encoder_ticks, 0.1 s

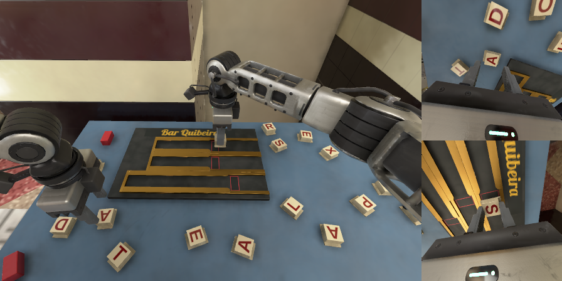R joints 74 7 -77 59 -109 91 -39, 536 -29 58, 0 0 -100, 100 -2 0, 33. L joints 107 65 -126 132 82 -70 -18, 313 244 69, 0 0 -100, 100 9 0, 48. Torso joints 413. Base. Head 0 46. Camera 121 0 467, 70 0 -72, 0 -100 0
2888,2125,1175,2717,805,3084,1604,33,3267,2789,620,3555,2978,1247,1839,48,413,0,0,2048,2048,2570

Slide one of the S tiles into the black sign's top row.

2875,2121,1169,2707,798,3066,1600,22,3267,2789,620,3555,2978,1247,1839,48,413,0,0,2048,2047,2570
